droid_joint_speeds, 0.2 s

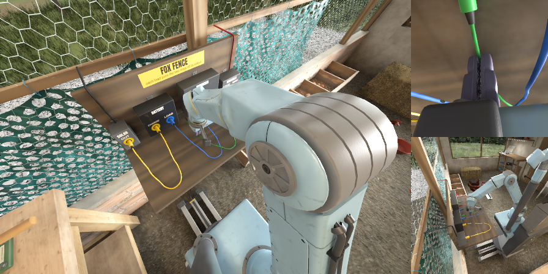R joints -78 30 2 98 -13 52 -22, 156 533 17, 0 14 -99, 100 -4 0, 2. Torso joints 433. Camera -18 240 507, 33 43 -84, 80 -60 0

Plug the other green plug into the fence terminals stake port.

[0.00, -0.03, 0.00, 0.05, 0.01, -0.03, 0.01, 1.00, 0.000]
